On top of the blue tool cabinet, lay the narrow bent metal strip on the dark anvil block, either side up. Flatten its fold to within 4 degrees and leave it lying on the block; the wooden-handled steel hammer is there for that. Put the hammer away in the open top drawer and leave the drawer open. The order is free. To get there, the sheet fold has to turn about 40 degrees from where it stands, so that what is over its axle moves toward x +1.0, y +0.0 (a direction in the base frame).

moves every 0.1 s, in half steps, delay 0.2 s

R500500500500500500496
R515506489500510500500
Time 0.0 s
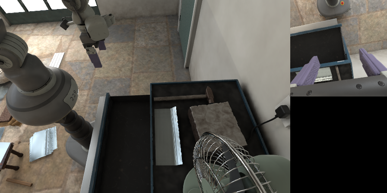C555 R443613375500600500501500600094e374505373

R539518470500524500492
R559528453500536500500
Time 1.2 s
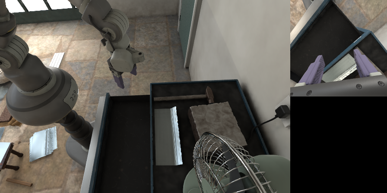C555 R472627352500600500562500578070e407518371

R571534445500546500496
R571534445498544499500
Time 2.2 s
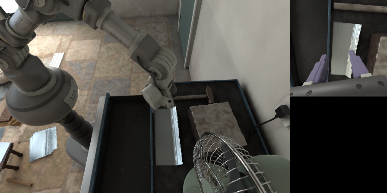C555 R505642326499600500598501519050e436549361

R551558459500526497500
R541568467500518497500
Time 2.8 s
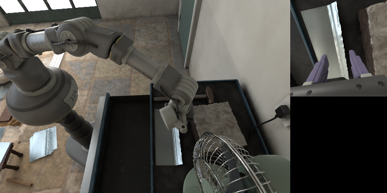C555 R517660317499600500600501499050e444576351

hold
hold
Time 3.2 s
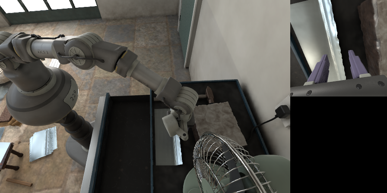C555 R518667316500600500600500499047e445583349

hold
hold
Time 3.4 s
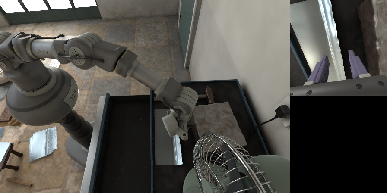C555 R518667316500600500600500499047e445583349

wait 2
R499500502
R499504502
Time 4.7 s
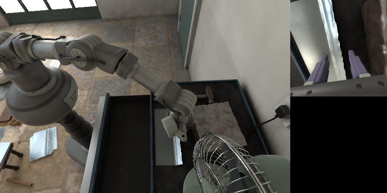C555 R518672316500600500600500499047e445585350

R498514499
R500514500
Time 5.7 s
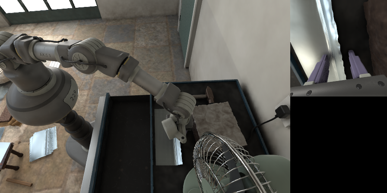C555 R518675316500600500600500499047e445587349

hold
R499500502500500500460
R499500502500500500460
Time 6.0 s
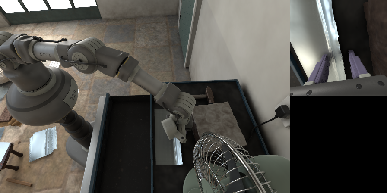C555 R518675316500600500600500499047e445587349

R500500500500500500460
hold
R500500500500500500465
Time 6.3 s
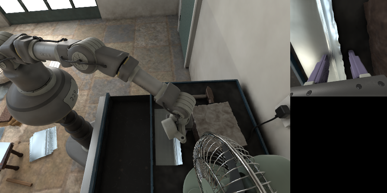C555 R518675316500600500600500499046e445587349

hold
hold
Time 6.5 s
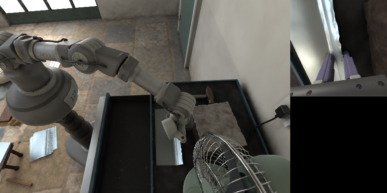C555 R518674316499600500600501499021e445587349

hold
hold
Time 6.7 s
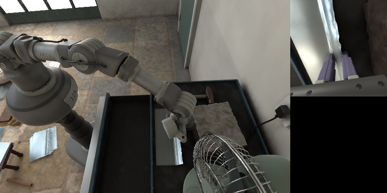C555 R518674316498600500600502499020e445588349

hold
hold
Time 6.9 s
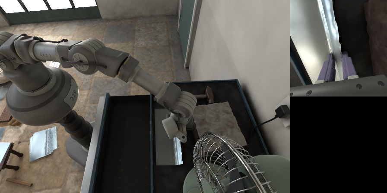C555 R517674316498600500600502499020e445588349

R496488499
R490470499
R483454499
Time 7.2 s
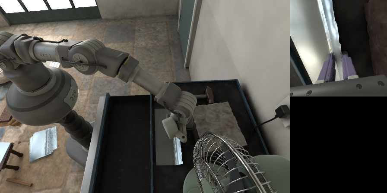C555 R517674316498600500600502499020e445587349

R476446500
R472440499
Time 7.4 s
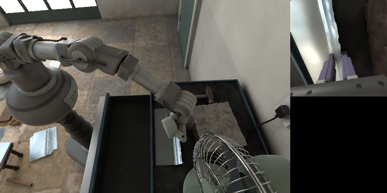C555 R516671316498600500600502499016e445582350

R470432501
R476424500
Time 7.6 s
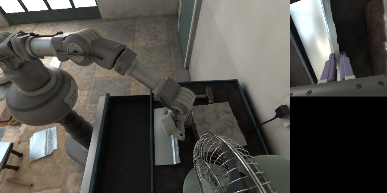C555 R514666316498600500600502499010e444575352

R484422500
R493446499500500497500
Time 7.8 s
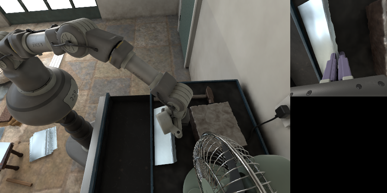C555 R511660316499600500600501499004e442567353

R497470500
hold
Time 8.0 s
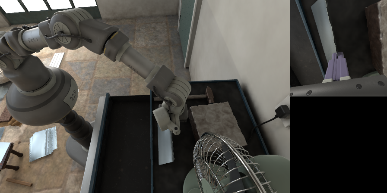C555 R510653316499600500600501499001e441563353

R500496500
hold
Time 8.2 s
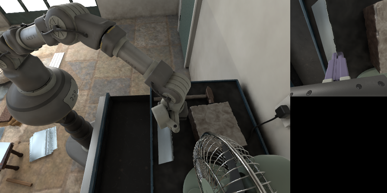C555 R510651316500600500600500499001e441562354

hold
hold
hold
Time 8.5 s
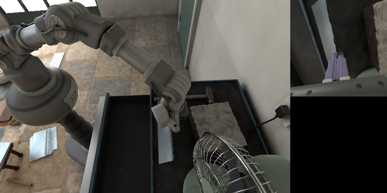C555 R510651316500600500600500499001e441562354

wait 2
R502484507501498480500
R504468514502498457500
R503454518503496442500
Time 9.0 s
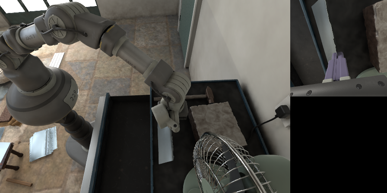C555 R510651316500600500600500499001e440560354

R502450520502496436500
R504450520502496436500
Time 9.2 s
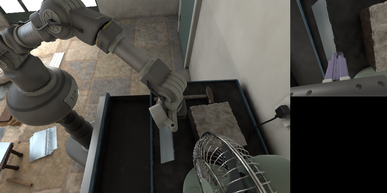C555 R511648318515599501599485500001e435549354

R507450519503496434500
R506454518503498442500
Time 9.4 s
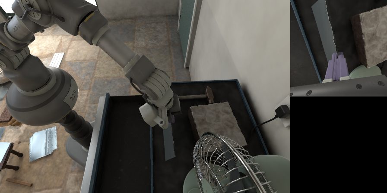C555 R512643320539592503592461501001e428540350

R505464512502498452500
R507472511501498459500
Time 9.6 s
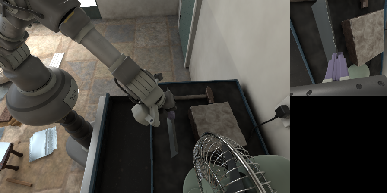C555 R512640321552586504586448502001e420535341

R511476512503496460500
R518470510504496456500
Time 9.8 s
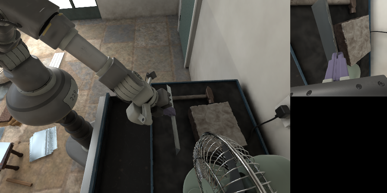C555 R513638323565576504576435503001e413536329

R529464506504496449500
R541462504504496443500
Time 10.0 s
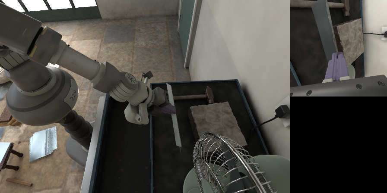C555 R513637324571570505570429503001e405544313

R552466497504498440500
R564476489503498444500
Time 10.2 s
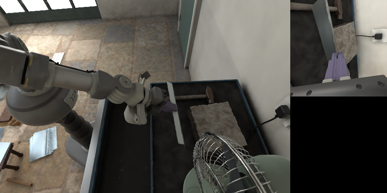C555 R517634325582556507556417504001e399558299

R578490483503498453500
R593504474504498464500
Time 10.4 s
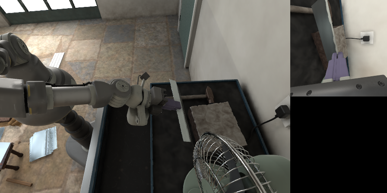C555 R520632325589545508545411504001e396576291

R604514471503500471500
R610520467503500479500
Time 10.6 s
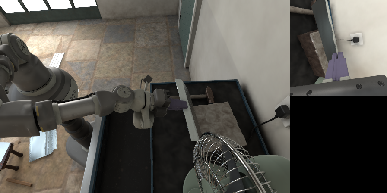C555 R528630324594533509533406503001e398589290

R604526468501500480500
R588532470500500484500
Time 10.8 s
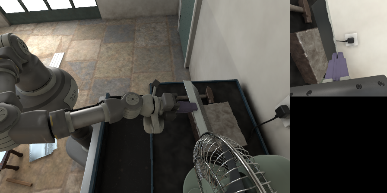C555 R537631321596526510526403503001e403598293

R565544476502500489500
R538552483
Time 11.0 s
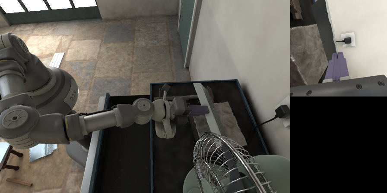C555 R546633319597521511521402502001e409606298

R516556490503502497510
R501552496501502498507
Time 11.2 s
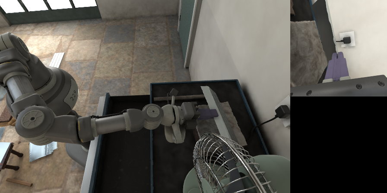C555 R552637317598518511518402502001e412612301

R490546497500502500510
R483546496
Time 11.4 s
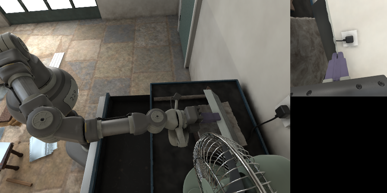C555 R553642316598517511517402502001e413617303

R480550496500500503513
R473542498500500500500
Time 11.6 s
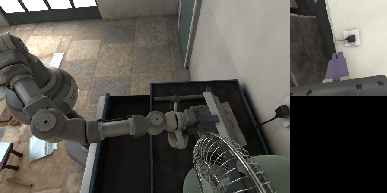C555 R552645316598517510516401502011e411621303

R472534499
R480522499
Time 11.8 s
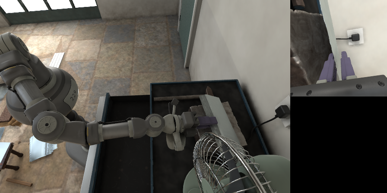C555 R550649315598517510517401502016e409624303

hold
hold
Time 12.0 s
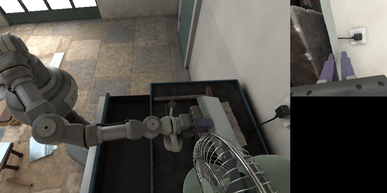C555 R548652315598517510517401502016e407627303

hold
R503498505497500521508
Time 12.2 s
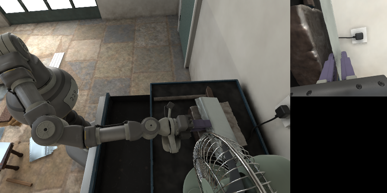C555 R547653315598517510517401502016e407627303

R503496505496498541516
R502492501495500559500
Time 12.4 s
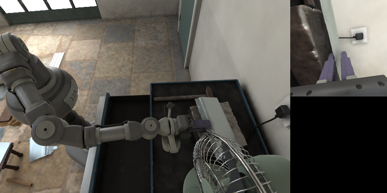C555 R547653315598517510517402502016e408624302

R495496493494502563521
R487496494492502564500
